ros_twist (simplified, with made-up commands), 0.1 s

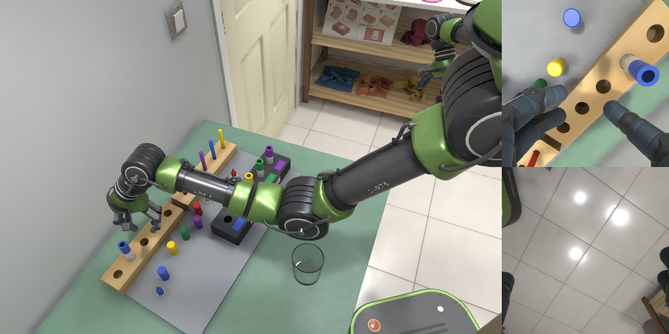R 660 -185 82, 0 0 -100, 100 0 0, 126, tips 0 -75 146, 12 74 147, -12 74 147. L 344 800 149, 0 0 -100, 11 99 0, 32, tips 0 25 146, 12 -24 147, -12 -24 146. Base. Camera -204 572 935, 64 -8 -76, -20 -98 -8

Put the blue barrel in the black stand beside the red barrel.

right_twist: {linear: {x: 0.000, y: 0.000, z: 0.000}, angular: {x: 0.00, y: 0.00, z: 0.00}}
right_gripper: {position: 0.126}
right_thumb: {thumb_x: 0.000, thumb_y: 0.000, thumb_z: 0.000}
right_index: {index_x: 0.000, index_y: 0.000, index_z: 0.000}
right_middle: {middle_x: 0.000, middle_y: 0.000, middle_z: 0.000}
left_twist: {linear: {x: -0.045, y: 0.138, z: -0.026}, angular: {x: 0.00, y: 0.00, z: 0.00}}
left_gripper: {position: 0.032}
left_thumb: {thumb_x: 0.000, thumb_y: 0.000, thumb_z: 0.000}
left_index: {index_x: 0.000, index_y: 0.000, index_z: 0.000}
left_middle: {middle_x: 0.000, middle_y: 0.000, middle_z: 0.000}
cmd_vel: {linear: {x: 0.000, y: 0.000}, angular: {z: 0.00}}
